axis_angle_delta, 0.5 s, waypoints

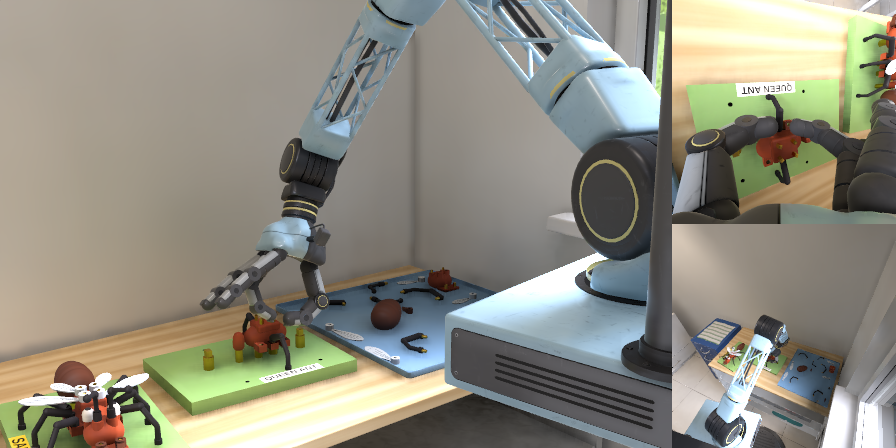R 669 31 876, -20 47 -86, 33 86 39, 14, tips 0 -20 158, 30 116 164, 0 17 160, -30 117 163. Camera -353 921 1361, 69 -69 -23, -71 -70 -2

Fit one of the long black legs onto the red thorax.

position: 0.8 -1.2 2.4; rotation: -0.47 0.30 -0.83 5.0; gripper: 1.7; thumb: 0.0 0.0 0.0; index: 0.0 0.9 -0.7; middle: 0.0 0.2 0.0; ring: 0.0 0.8 -0.7
